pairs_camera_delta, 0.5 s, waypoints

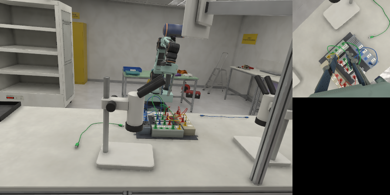R 119 -34 1183, -18 98 6, -92 -19 34, 36. Base. Camera 606, 8 -95 -31

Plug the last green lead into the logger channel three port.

position x=-106 y=-5 z=+1 rotation rx=-10.0 ry=-30.3 rz=-8.5 | base forward=+0 left=+0 turn_left=+0.0
